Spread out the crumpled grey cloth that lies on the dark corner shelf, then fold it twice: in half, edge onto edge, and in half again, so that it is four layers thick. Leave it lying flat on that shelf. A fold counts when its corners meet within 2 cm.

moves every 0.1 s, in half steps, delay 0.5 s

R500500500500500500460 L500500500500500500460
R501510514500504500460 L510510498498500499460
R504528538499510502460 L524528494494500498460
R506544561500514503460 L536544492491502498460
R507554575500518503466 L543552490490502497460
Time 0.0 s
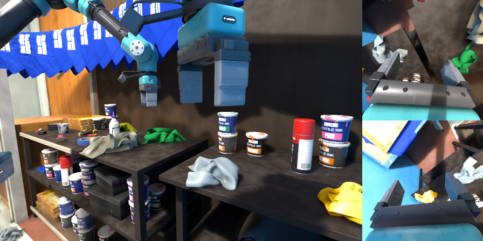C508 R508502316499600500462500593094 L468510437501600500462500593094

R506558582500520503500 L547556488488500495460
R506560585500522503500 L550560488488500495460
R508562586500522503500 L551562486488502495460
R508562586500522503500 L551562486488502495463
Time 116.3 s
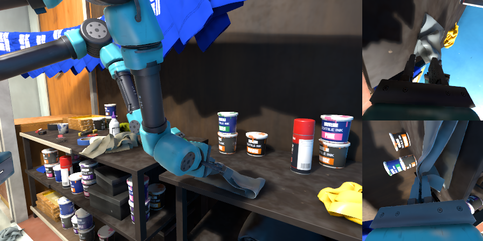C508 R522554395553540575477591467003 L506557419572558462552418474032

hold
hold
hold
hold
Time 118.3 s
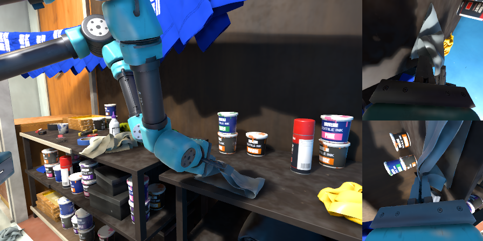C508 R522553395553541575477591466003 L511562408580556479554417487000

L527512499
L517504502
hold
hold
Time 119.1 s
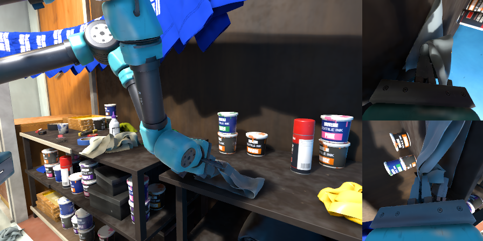C508 R522553395553541575477591466003 L521568402583555489555416494000

R500502500 L514478517500504500500
L520484520500508500500
R500504500 L520488523500510500500
R499504502500502500500 L519490524500510500500
R499504502 L518490526500512500500
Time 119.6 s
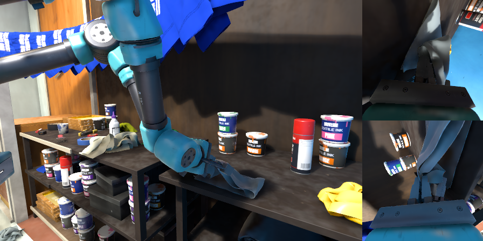C508 R522553395553541575477591466003 L522567403583555489555416494000

R499504502500502500500 L517492523500514500500
R500504500 L516492524500514500500
R500504500500502500500 L513494522500512500500
R500502500 L508496512
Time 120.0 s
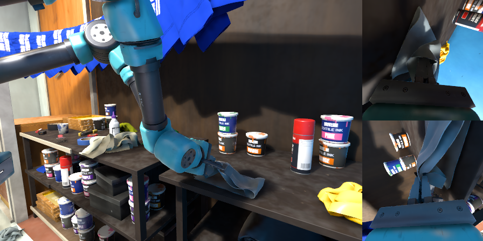C508 R522554395553541574477591466003 L526563408582555484554417491000

hold
L500500500
hold
hold
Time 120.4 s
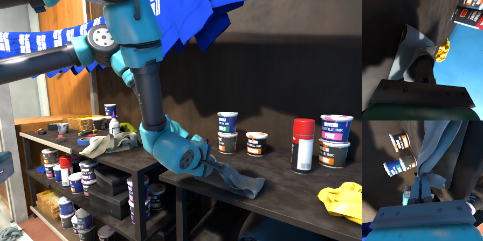C508 R522555395554541574476591467003 L529562413580555476553417485000

hold
hold
hold
hold
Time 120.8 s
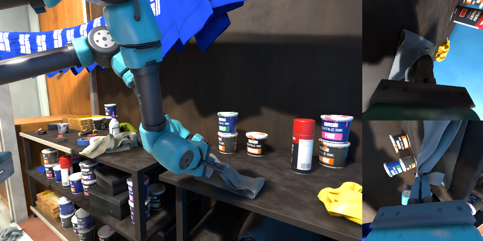C508 R522555395554541573476591467003 L530561414579555475553417484000

hold
L500498500500500497500
R500502500500498500500 L503488500498498493500
R499504502500496500500 L507476498496496489500
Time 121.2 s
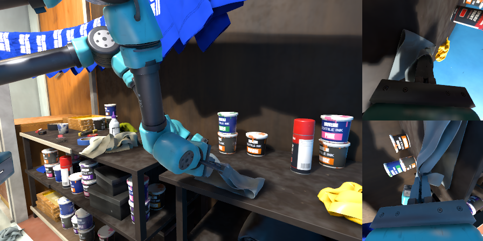C508 R522555395554541573476591467003 L530561414579555475553417484000

R499506502500494500500 L510468498495496485500
R496510502500492500500 L507468498494496482500
R495518503500492500500 L504476498496498486500
R495522503500490500500 L501484498499498492500
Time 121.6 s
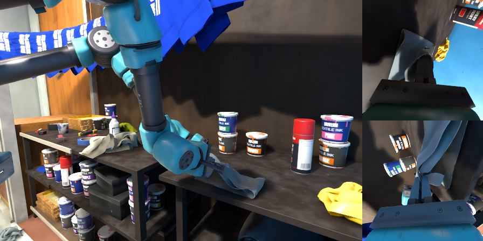C508 R522555395554541574476591467003 L530561414580554475552416484000

R497514503
L502498501498500499500
L502500501
hold
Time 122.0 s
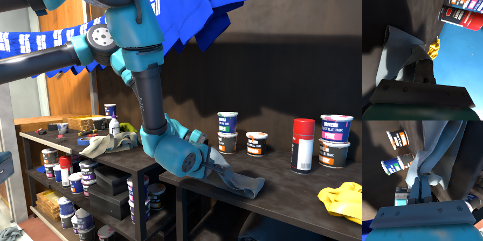C508 R522557396550541576478591466003 L532554414587543475542410489000

hold
hold
R500500497 L500498500
R500494494499496502500 L498490493500498497500
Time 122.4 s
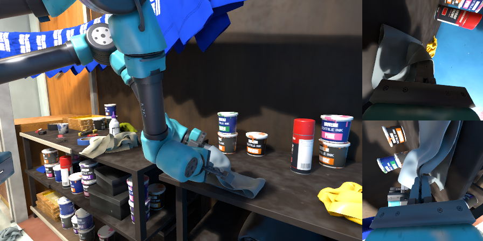C508 R521559396548541578479591465003 L532553414588541475540409490000

R499490492499494502500 L497482485500496494500
R499492489500492500500 L495482478500494494500
R496498486500488500500 L491488477500492494500
R494502482500488500500 L488494474498492496500
R494506482500492500500 L488498477498494499500
R496504489500496500500 L493498486
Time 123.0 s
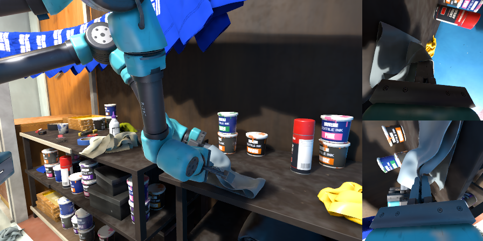C508 R521558395546541579479591464003 L532552413589540476539408490000

hold
hold
hold
R500508497 L500510497502500501500
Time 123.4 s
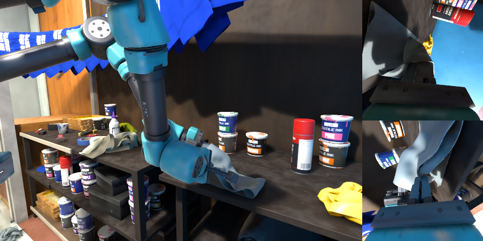C508 R520558392540541582482591463003 L529549408591536481536407493000

R501516496 L500520497502500504500
R507518495500502500500 L506522502500504506500
R513516498500504500500 L512518510500506506500
R516514500500504500500 L514516515501508508500
R514512502500506500500 L514516515502510510500
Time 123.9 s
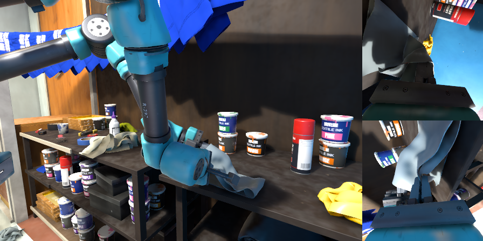C508 R520558391539541582483591463003 L529549406591536481536407494000

R513512503500506500500 L513516516502510510500
R513514503500506500500 L513518516502510510500
R513514503 L511518515503510508500
R510514503498504499500 L510518513503510508500
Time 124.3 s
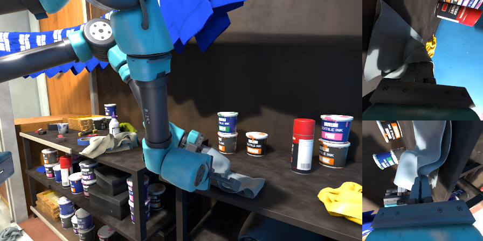C508 R521562390540541582482591463003 L530553407589540480539408492000

R507514504498504499500 L505520512502510510500
R506514502500504500500 L504518511502508507500
R504508501 L503512505502504504500
hold
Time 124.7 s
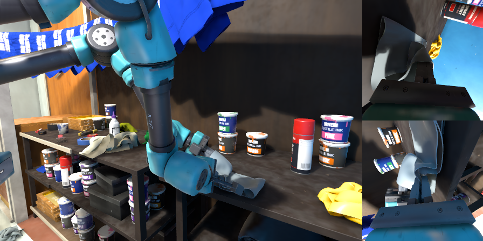C508 R524565391544541580480591464003 L533557411584547474545412487000

R500500500
hold
R500500500499500502500 L499498502
R496498502492502506500 L496492505
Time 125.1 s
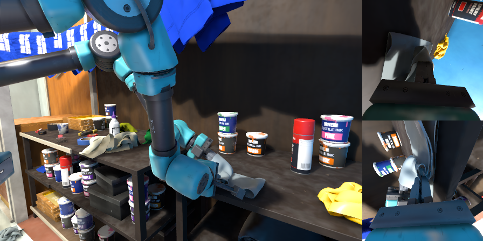C508 R526568392546541579480591464003 L535561413579553469549415482000

R490496505485504508500 L493486508500500497500
R489496507479506509500 L491486508501500496500
R489498507478506510500 L491490508500500497500
R489500507478504510500 L492492506
R489502507477504509500 L495494506
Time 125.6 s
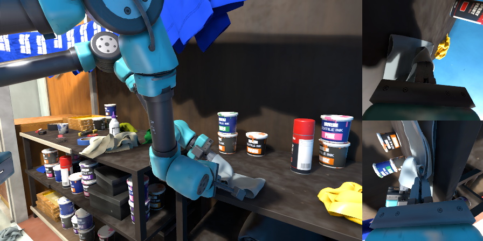C508 R526568392546542578479591464003 L535561413579553469550415481000

R490502505475504510500 L495496506
R489502507478504513500 L493498508
R488504505481504516500 L492498506
R488504505487502515500 L492498506
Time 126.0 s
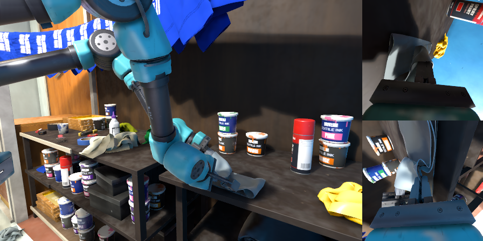C508 R524567393545556569471583452003 L533559415580552469548414481000

R493502502492500512500
hold
hold
R500504497
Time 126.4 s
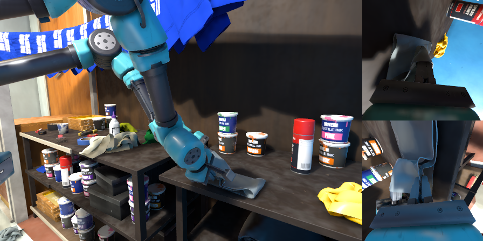C508 R522567395542570558463572441003 L531559416580552469548414481000

R500504497500500497500
R500502497508500488500 L502498501
R500502497517500480500 L500500500
R498502499526500482500
